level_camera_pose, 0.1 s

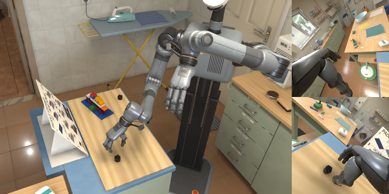R -95 1099 979, 0 100 0, -86 0 -51, 53, tips 17 12 123, 27 81 125, 6 81 124, -13 40 67. L 141 653 825, 0 100 0, 35 0 94, 96, tips 17 13 122, 29 -106 123, 6 -107 125, -18 -107 121. Camera 1191, 3 62 79, 100 -5 0
R476775495500600500414500449053t500500500i500500500m500500500r500500500 L535663456500600500535500594096t500500500i500500500m500500500r500500500

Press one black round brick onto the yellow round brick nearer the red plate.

R478780491500600499414500450053
